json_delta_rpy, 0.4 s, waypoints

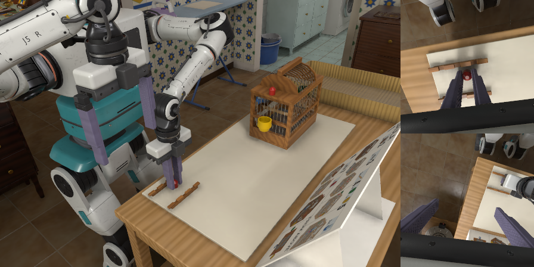R 420 -259 319, 0 0 -100, 0 100 0, 128. L 359 -68 26, 0 1 -100, 16 99 0, 20. Base. Camera 838 -611 670, -47 69 -55, 84 54 -5

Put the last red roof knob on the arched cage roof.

{"left": {"position": {"x": 31.9, "y": 97.6, "z": 107.0}, "rotation": {"roll": -0.1, "pitch": 0.0, "yaw": 11.6}, "grip": 0.00}, "base": {"forward": 0.0, "left": -0.1, "turn_left": 0.0}}
